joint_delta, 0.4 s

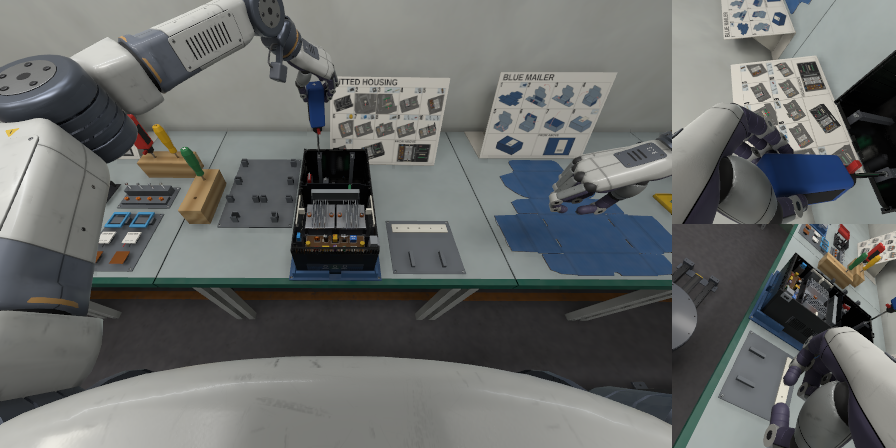R joints 97 91 -86 100 127 -90 -73, 389 -430 276, 1 0 -100, 8 100 0, 9, tips 17 30 107, 18 64 108, 6 44 74, -10 40 66, -21 39 60. L joints 99 20 -90 60 103 -55 -49, 736 51 321, 41 11 -90, -21 98 2, 36, tips 14 -20 124, 20 -71 126, 4 -71 125, -13 -71 122, -29 -67 109. Torso joints 676. Base. Head 0 54. Camera 122 0 611, 58 0 -81, 0 -100 0

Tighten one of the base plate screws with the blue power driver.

R500498500499500500500501i500500500m500500500r500500500l500500500 L497499499499500500499485t501465487i500521494m500511497r501506499l500500500 B500500500 E500500
